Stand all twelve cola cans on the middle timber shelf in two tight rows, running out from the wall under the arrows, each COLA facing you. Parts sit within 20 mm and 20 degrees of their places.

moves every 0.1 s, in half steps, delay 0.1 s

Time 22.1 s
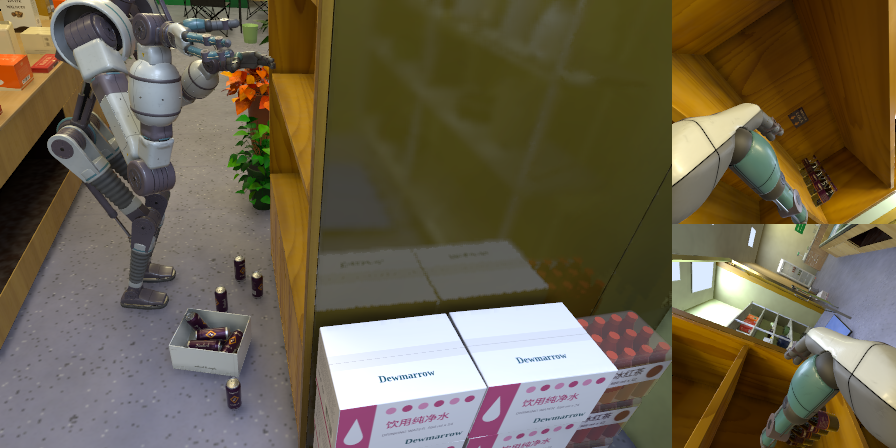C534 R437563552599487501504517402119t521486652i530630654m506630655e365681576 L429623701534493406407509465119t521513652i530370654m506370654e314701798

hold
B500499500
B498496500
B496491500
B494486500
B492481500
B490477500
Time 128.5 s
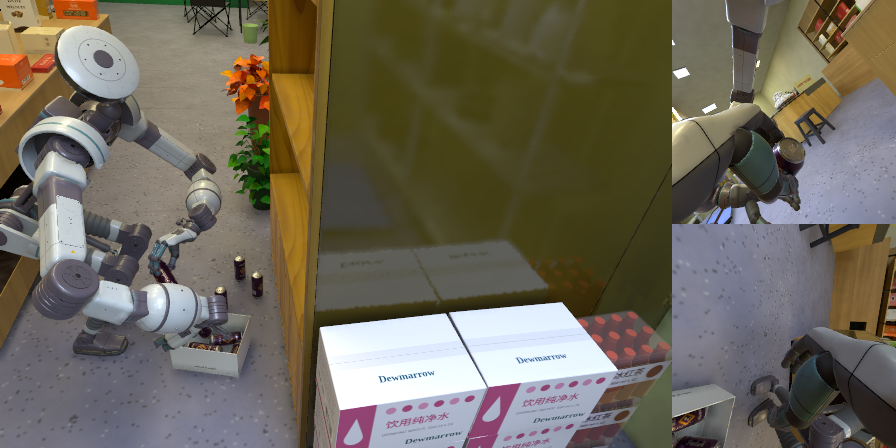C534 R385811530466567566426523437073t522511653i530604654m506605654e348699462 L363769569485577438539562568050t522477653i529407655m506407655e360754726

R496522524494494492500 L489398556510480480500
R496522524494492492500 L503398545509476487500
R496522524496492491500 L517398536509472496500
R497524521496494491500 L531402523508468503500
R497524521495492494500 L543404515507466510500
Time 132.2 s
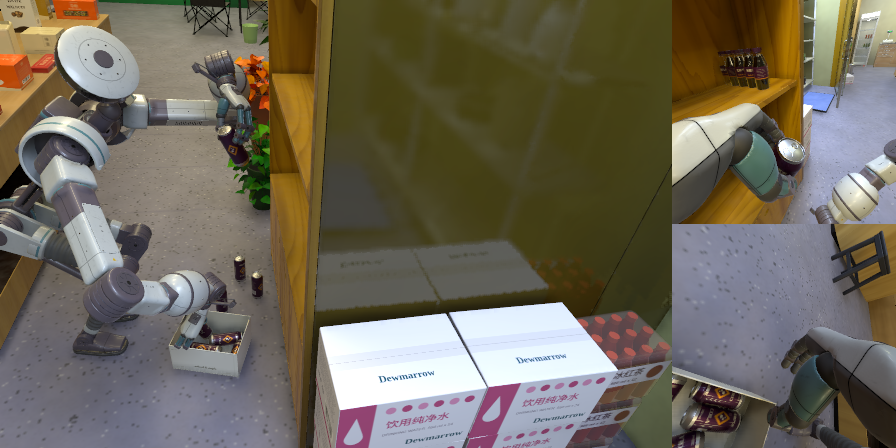C534 R386840557472587540464530412073t522511653i530604654m506605654e366719480 L425649597486588456414511550050t520477653i529407655m506407655e403680723

R503518525496492491500 L538400553499466507500
R501518526495492494500 L537404555499466507500
R500518524494492492500 L536406558498464505500e490422516
R499518527496492491500 L538410562497464504500e486426518
R499516527496494491500 L541416563496462502500e483430519
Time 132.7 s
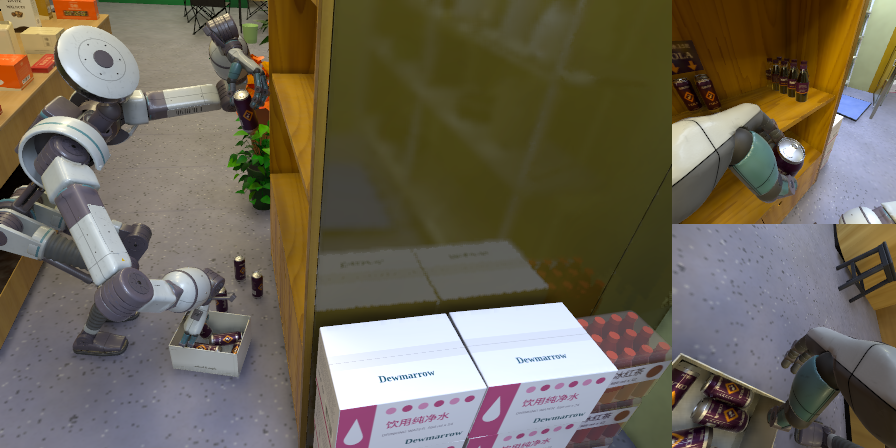C534 R387845564475590535473528408073t522511653i530604654m506605654e370724486 L436624611493587451403504522050t520477653i529407655m506407655e402661726

R500516529494494492500 L542424562495460503500e482436517
R499518527494494492500 L547434562494460501500
R498520528494494492500 L548446559493460499500
R499520525494496492500 L551454558494460496500
R498520528493494490500 L552466555492460497500
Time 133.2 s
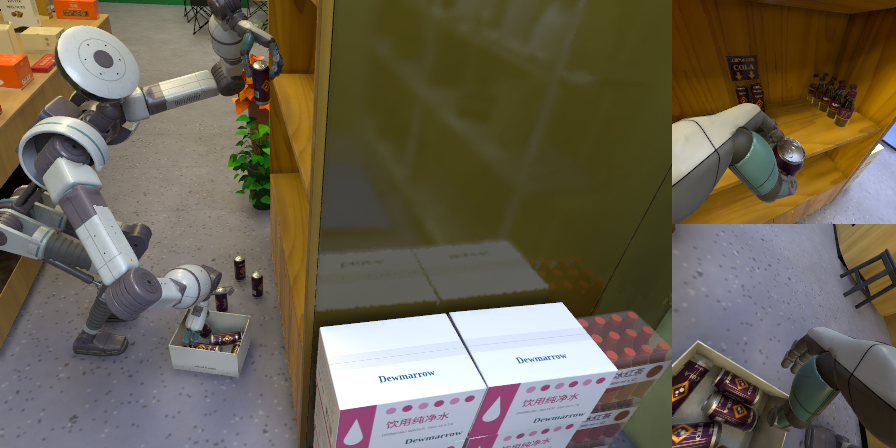C534 R387851571481594529480525405073t522511653i530604654m506605654e374731495 L449605628511583446401502485050t520477653i529407655m506407655e397645731

R497520526491494491500 L555476551491460495500
R496520529492494493500 L558490548491462495500
R496520529494496492500 L561500544490462494500
R496520529493496490500 L562510542489460492500
R495520527491496491500 L564516538489460492500e497508508
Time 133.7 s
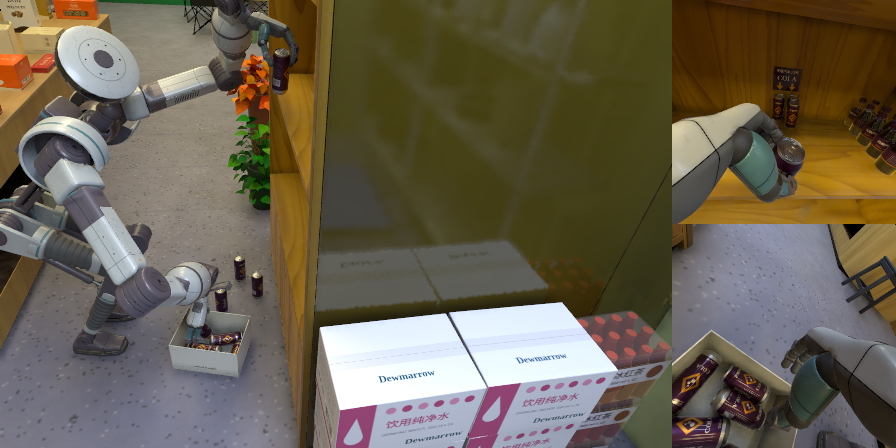C534 R387855577486596523486521403073t522511653i530604654m506605654e376736501 L463600640529578445411503455050t520477653i529407655m506407655e396643733

R495522527492496493500 L565522535489462490500e500510504
R495522527494496492500 L566530533489462490500e502516504
R494522525494496492500 L566538528489462490500
R497522521494496492500 L567538526490464487500
R497524517496498495500e507516534 L567540524490464487500t504469492i501520495m500511497
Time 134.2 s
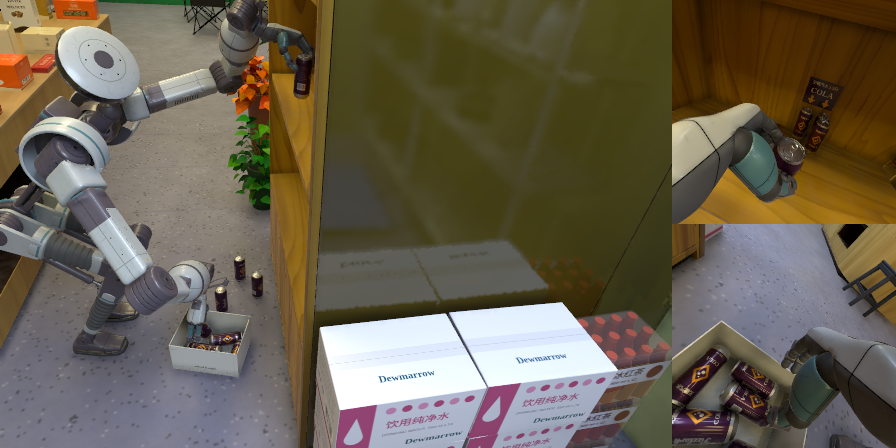C534 R386861583492598516491515402073t522511653i530604654m506605654e378742511 L480606649553570452431502428050t520477653i529407655m506407655e396647734

R495526513496498497500 L567538524489466485500
R498524510496498497500 L570536522490470487500
R496528506 L574532520490474489500e513516481
R500526504 L577524517494480492500
R499524503 L572516517495486494500
